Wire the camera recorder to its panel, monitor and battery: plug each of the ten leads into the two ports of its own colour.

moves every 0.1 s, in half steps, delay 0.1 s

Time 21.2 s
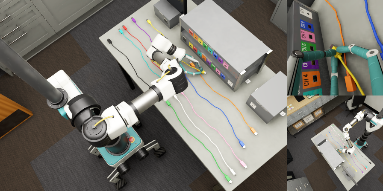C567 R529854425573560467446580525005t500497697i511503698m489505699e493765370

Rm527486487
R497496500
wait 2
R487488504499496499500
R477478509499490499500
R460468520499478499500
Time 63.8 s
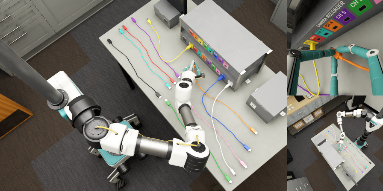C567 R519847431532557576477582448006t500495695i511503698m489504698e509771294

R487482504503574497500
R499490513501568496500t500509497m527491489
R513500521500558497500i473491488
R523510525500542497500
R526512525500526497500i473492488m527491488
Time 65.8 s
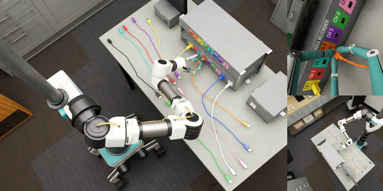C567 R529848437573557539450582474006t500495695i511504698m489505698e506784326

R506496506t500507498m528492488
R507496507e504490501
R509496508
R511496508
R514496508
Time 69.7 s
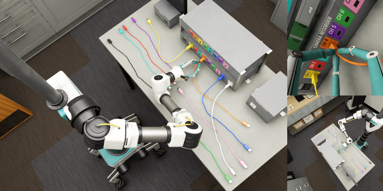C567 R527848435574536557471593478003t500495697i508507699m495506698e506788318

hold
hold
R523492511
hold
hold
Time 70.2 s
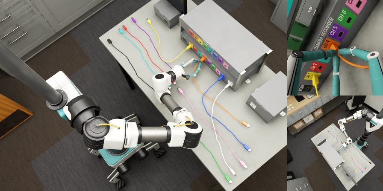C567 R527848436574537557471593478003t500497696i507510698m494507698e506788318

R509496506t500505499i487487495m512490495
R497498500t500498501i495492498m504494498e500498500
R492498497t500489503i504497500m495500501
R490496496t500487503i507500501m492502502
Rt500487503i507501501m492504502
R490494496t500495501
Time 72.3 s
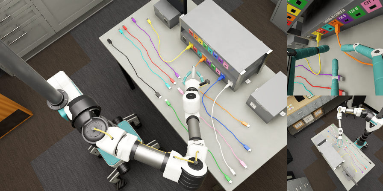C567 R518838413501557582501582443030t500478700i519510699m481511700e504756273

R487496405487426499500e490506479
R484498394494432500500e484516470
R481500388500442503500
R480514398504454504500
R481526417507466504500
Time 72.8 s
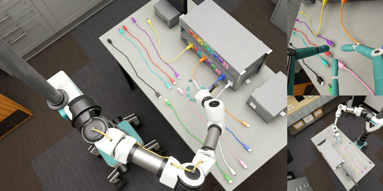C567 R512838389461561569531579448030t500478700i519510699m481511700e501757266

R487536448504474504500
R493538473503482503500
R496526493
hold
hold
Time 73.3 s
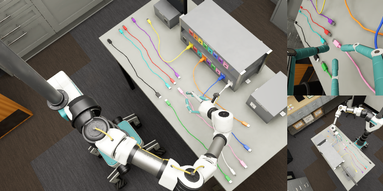C567 R510845381451558565535581454030t500478700i519510699m481511700e501761267

hold
R497498500
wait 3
R497498500
hold
hold
R484504516
R470514535499502499500
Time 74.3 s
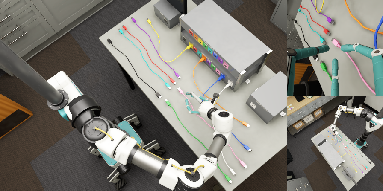C567 R510845381451558565535581454030t500478700i519510699m481511700e501761268

R453532558497502500500
R446544568497504500500e520518545
R451550558e517522542
R466546540499502499500
R480530520
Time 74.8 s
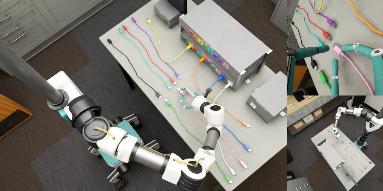C567 R502853393452559565534581452030t500478700i519510699m481511700e504765276

R492514509
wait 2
R497498500i500501500
Rt500503500i498500500m503499500
R497500500t500504499i496498499m505498499
R496502501t500510497i488494497m512494496
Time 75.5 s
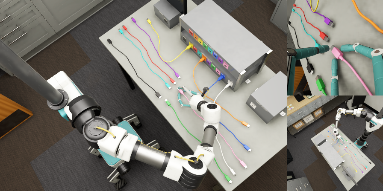C567 R500856395452559565535580452027t500480700i518510699m483509700e505766277

Rt500516495i481489493m520489492
Rt500520493i476486489m524486489
Ri477489490m523489490
Rt500509496i476491490m523491490
R497496500
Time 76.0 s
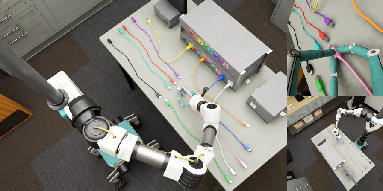C567 R500857395452559565535580452006t500495695i511503697m489503697e505766277

R497494500t500508497
R497486500m524491490
R497480500
R497476500
R497478500
R497484500i476492490
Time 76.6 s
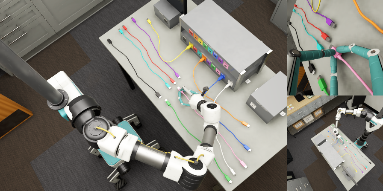C567 R500854395452559565535580452006t500495695i511503697m489503697e505765276

Rm524492490
hold
Rt500507498i475492490
Rm525492490
R497496500
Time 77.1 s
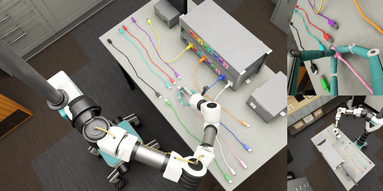C567 R500853395452559565535580452006t500495695i511503697m489503697e505764276

R497484500501504499500t500507497
R497470500501510499500
R501448501501520501500i475493489m525493489
R508438503501532501500
R524444507501550501500
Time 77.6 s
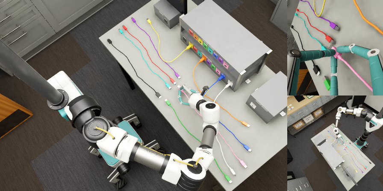C567 R501847395457559569531581450006t500495695i511504697m489503697e502762270

R538458513503566500500
R548474517503576500500m526493489
R552486521503578500500t500506498i474493489
R552492524503580500500
R554492528503580500500e513484518
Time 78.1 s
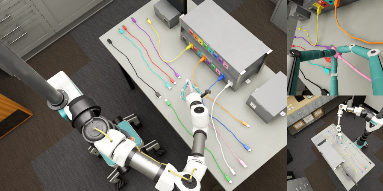C567 R514841399500558582499582442006t500495695i511504697m489503697e498759261

R555490530501580499500e523494540
R555496530501580499500e526520548
R557506528500582497500e530548566
R558516530500580497500i474494489e534558588
R558524535500572497500
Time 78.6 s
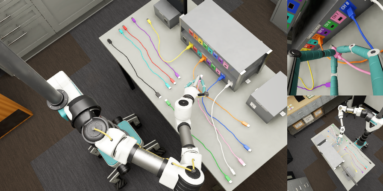C567 R530841405546556568468583454006t500495695i511504697m489503697e504763274

R557530539500560497500
R550530538500544497500i473494489m527493488
R538526532501528499500
R523514520
R509506508500506500500t500505498m527494488
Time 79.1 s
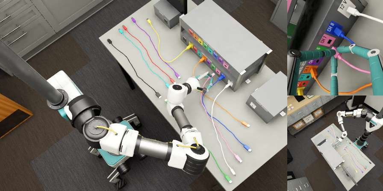C567 R542847411565556552456583466006t500495695i511504697m489503697e509771292

hold
hold
hold
Rt500505499
Rm528493488
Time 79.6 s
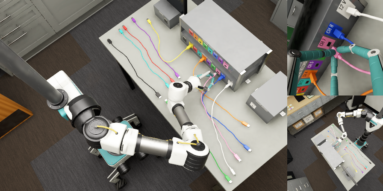C567 R542847411566556551455583466006t500495695i511504697m489504697e509771293

R501498504497500500500
R506498508494502500500
R509498511i472494488
R509498511
R507498510
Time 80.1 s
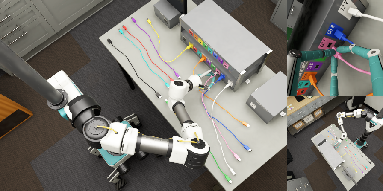C567 R544848413566557549455582465006t500495696i511504697m489504697e509771296

R509496508t500504498
R506496508
R506496506
R506498506t500504499m528494488
R509498508i473494489
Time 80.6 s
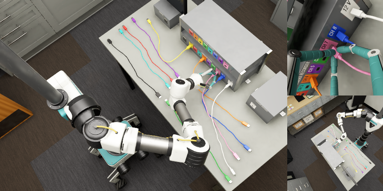C567 R546848414566557549455582465006t500495695i511504697m489504697e510770297

R510496510t500511496i475488490m525488490
R510496510
R511494508t500511496
R513496510i474487489
R513496510m526487489
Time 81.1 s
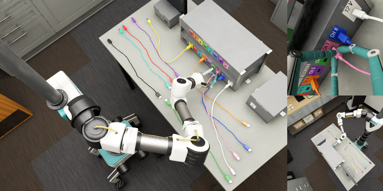C567 R547847415566558549455582465004t500498694i511505698m489504698e510770298

hold
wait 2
R503498503t500506498i477488490m523489490
R497500500t500496502i488495496m512495496
R494500497t500486505i501502501m499503501
R492500497t500483505i505505502m494506502
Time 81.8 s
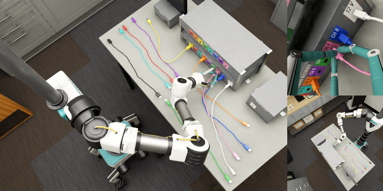C567 R547848415566557549455582465008t500493696i512504698m488504698e510770297

R492498497t500486504i505507502m494507502
R489500494501500499500t500495501i505506501m495505501
R483504489508500489500m498501500
R477510483517498480500t500504500i498500501m503498500e489536480
R473516479523498472500t500503499i497498499m504497499e484550479
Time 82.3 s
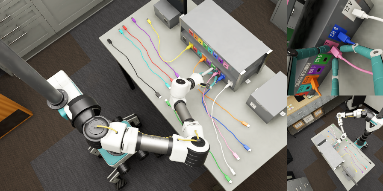C567 R545848414569552551459586468025t500481700i517510700m483510700e509773296

R473516482524498470500t500508498i490495497m509494497e483552483
R479512487518498479500t500502500i498499500m502498500e486540492
Rt500504499i495498499m504498499
R494500500504500496500t500498501i502502502m498501502
Rt500501501i500500501m501500501
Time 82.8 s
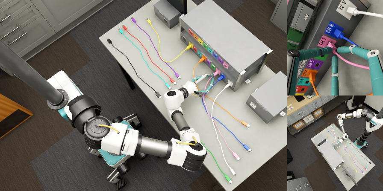C567 R542850411574536557472593478011t500487698i510505698m489506698e507780294

Rt500503501i498499501m502499501
R497496500t500501500i499499500m501500500
Rt500505498i493496498m507496498
Rt500510496i487493495m513493495
R500496503t500513495i483490493m517490493
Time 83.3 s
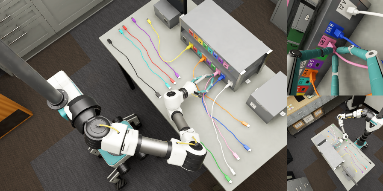C567 R542850411574535557472593478003t500491698i507504699m494503698e507781294

R503496506t500506498i492495496m506496497
R509492508t500505499i493496497m505497498
R513488510i491495496m507496497
R518486513t500506498i490493496m508495497
R526484517t500506498i488492495m510493496
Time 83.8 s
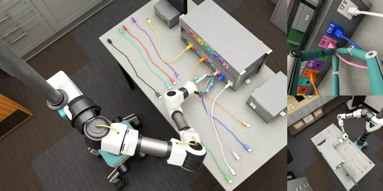C567 R543849412574536557472593478003t500493698i507506699m494505698e507780294

R528486517t500507498i487491495m511492496
R526486517t500508498i486489494m512491495
Rt500507498i485488493m514489494
hold
R523490514
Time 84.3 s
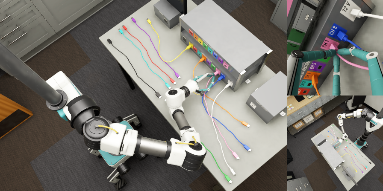C567 R544848413574537557471593477003t500497696i507509699m495508698e507779295

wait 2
R509494506t500503499i486487494m512488495
R496496499t500496501i494492497m504492498
R492496497t500489503i504497500m495498501
R490494496t500488503i507500501m492501502
R490492496t500490503i508502501m491503502
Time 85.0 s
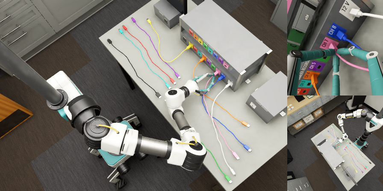C567 R544848413574536557472593478012t500487699i510507699m490506699e507780294

R489494494t500496501m495502501
R490488493
R489478492t500498500i503502500m498501500
R486468489499506501500t500496500i506503500m496503500
R483460483499514501500i505502500
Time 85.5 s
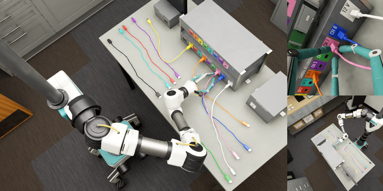C567 R542846411574536556472593478024t500482700i516509699m484509700e507779292

R483456466497528503500i502501500e504492507
R487458442496542504500i499500500m499500500e504496510
R496466414496554507500e501500507
R507478391496562510500
R515488377496568510500
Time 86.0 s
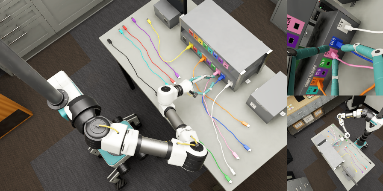C567 R541838398585540535463592485030t500479700i519511699m481511700e507779293

R521494371496570510500
R524494371499570510500
R525494370499570510500
R525494370500570508500e496498479
R528494370501570510500e496492476
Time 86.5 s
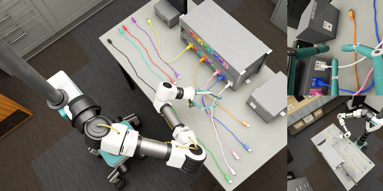C567 R546838367587547489453588506030t500479700i519511699m481511700e506781290

R528494373503570508500e507458479
R529494374504568510500e513430482
R531494373503568508500e513422479
R531496373506568508500e504436470
R528508384506562508500e497466469
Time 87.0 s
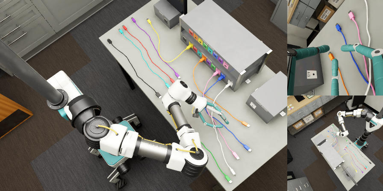C567 R552838336568554450457584532030t500479700i519511699m481511700e507769286

R522520404507556507500e494488475
R515532436506542506500e497504492
R508536466503528503500
R501526487501516501500
hold
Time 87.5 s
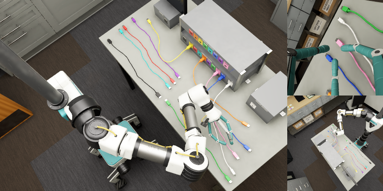C567 R555844319545558432467581548030t500479700i519511699m481511700e507769284

R497500500
hold
hold
R507508487
R517522472500498500500
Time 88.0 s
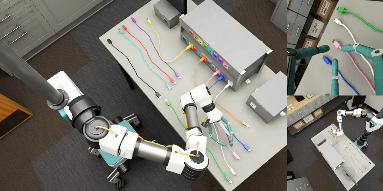C567 R556846317544559432468581549030t500479700i519511699m481511700e507769284

R528538452
R535550442501498499500
R532548445
R524540459t500504500i498499500m503499500
R511524477t500504499i497498499m504498499
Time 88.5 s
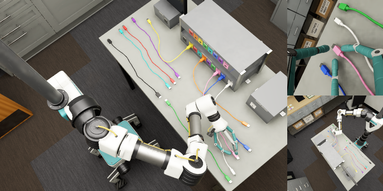C567 R562855307544559432468581549028t500480700i518511699m482510700e505771279

R504512490t500509497i489493496m512493496
Rt500504500i497498500m503498500
Rt500502501i499499501m502499501
Rt500501502i503503502m497503502
Rt500502499i497499499m503499499
Rt500509496i487494495m513493495
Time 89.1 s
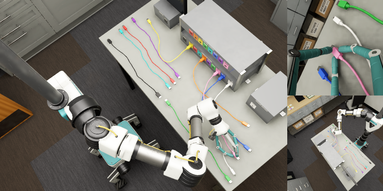C567 R563857306544559432468581549016t500487700i514507699m487507699e504771278

Rt500518492i476487490m524486489
Rt500519492i473486488m527486487
R496494501t500514495m527488488
R496484501500496500500m527488488
R494468506500490500500t500512496i473487488
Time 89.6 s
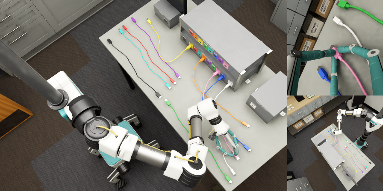C567 R563857306544559432468581549006t500496696i511504698m489503698e504771278

R490446516499480499500i473488488
R485430533499470499500e493468470
R476424561499458499500
R469426588499448499500m528489487
R462434609499442499500
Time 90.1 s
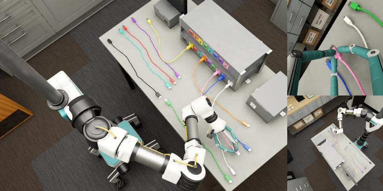C567 R561843316560558445457581539006t500496696i511504698m489503698e503766273

R462440620499438499500
R462446626499438499500
R461446627500438497500e506486508
R461448627500438497500e506484506
R462446626500436497500i472489488m529490488e503484503
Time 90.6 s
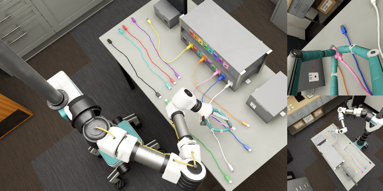C567 R555833342578557474446582518005t500496696i511504698m489504698e504763275

R465448626500436497500e503480500
R465448626501436499500e501478499
R465448626501436499500e500480497
R468448626501436499500
R471448626501436499500
